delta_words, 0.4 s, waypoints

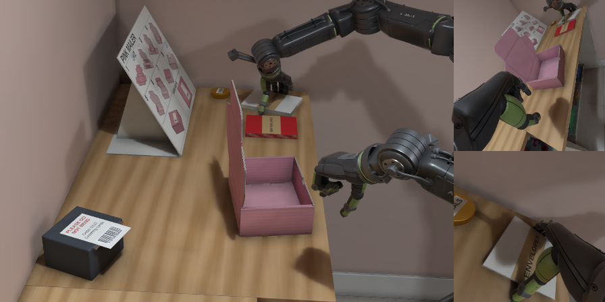R 148 868 1891, 0 100 1, 38 -1 93, 96, tips 15 -27 114, 21 120 115, 4 121 116, -12 120 114, -29 117 93. L 216 696 1094, -13 98 17, 59 22 -78, 26, tips 15 -18 125, 15 -75 125, 6 -43 74, -10 -40 66, -21 -39 59. Base. Camera 872, 1 48 88, 100 -3 0

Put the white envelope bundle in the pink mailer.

R right 0 tipaway 0t500508505i500489508m500491505r500491505l500490508 L right 0 tipaway 0 open 1t500500500i501500500m500500500r500500500l500500500 B500500500
